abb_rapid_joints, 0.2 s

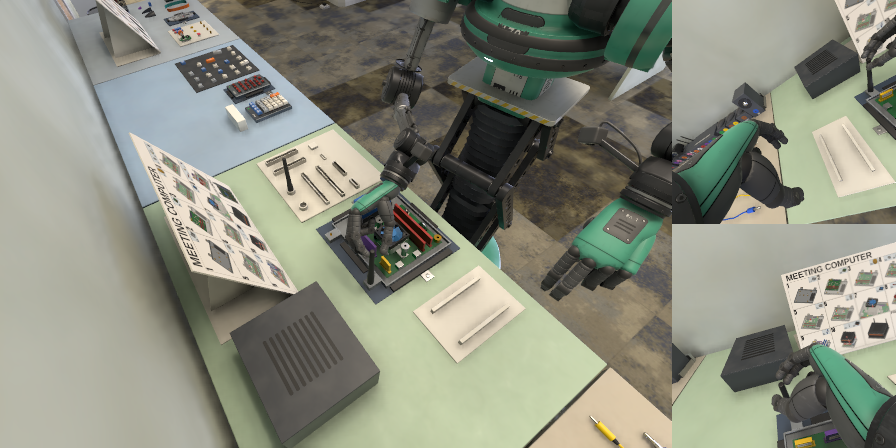R joints 21 6 -42 96 -20 -57 104, 553 54 134, 47 61 -64, 81 -59 4, 21, tips 14 29 124, 24 65 125, 7 65 125, -10 40 65, -22 39 59. L joints -6 57 12 129 49 -79 26, 413 329 212, 0 -1 -100, -100 1 0, 68, tips 16 -5 125, 23 -88 126, 6 -89 126, -10 -40 66, -21 -39 59. Torso joints 379. Base. Camera 846 295 703, -39 -47 -79, -72 69 -5
T_ROB_R: MoveAbsJ [20.8,5.8,-42.1,95.6,-19.7,-56.9,104.1], vmax, fine, tool0;
T_ROB_R: g_MoveTo 21.3;
T_ROB_R: Set_thumb [14.4,28.6,124.3];
T_ROB_R: Set_index [23.9,65.0,124.9];
T_ROB_R: Set_middle [6.7,64.9,125.3];
T_ROB_R: Set_ring [-10.1,40.2,65.4];
T_ROB_R: Set_little [-21.5,39.2,59.3];
T_ROB_L: MoveAbsJ [-6.3,57.4,12.4,129.3,49.3,-78.7,26.5], vmax, fine, tool0;
T_ROB_L: g_MoveTo 68.4;
T_ROB_L: Set_thumb [15.5,-5.1,124.6];
T_ROB_L: Set_index [23.4,-88.2,125.6];
T_ROB_L: Set_middle [6.4,-88.8,125.7];
T_ROB_L: Set_ring [-9.8,-40.2,66.1];
T_ROB_L: Set_little [-20.9,-38.8,59.4];
Set_torso [379.3];
Set_base [0.0,0.0,0.0];

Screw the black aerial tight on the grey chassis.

T_ROB_R: MoveAbsJ [22.9,9.9,-43.0,95.7,-11.6,-53.6,100.7], vmax, fine, tool0;
T_ROB_R: g_MoveTo 21.4;
T_ROB_R: Set_thumb [14.6,28.8,124.3];
T_ROB_R: Set_index [23.9,65.1,125.2];
T_ROB_R: Set_middle [6.7,65.5,125.3];
T_ROB_R: Set_ring [-10.1,40.3,65.5];
T_ROB_R: Set_little [-21.6,39.5,59.1];
T_ROB_L: MoveAbsJ [-6.1,57.5,12.2,129.3,49.3,-78.8,26.6], vmax, fine, tool0;
T_ROB_L: g_MoveTo 68.3;
T_ROB_L: Set_thumb [15.4,-5.0,124.6];
T_ROB_L: Set_index [23.4,-88.4,125.6];
T_ROB_L: Set_middle [6.4,-89.0,125.8];
T_ROB_L: Set_ring [-9.9,-40.2,66.2];
T_ROB_L: Set_little [-21.0,-38.9,58.9];
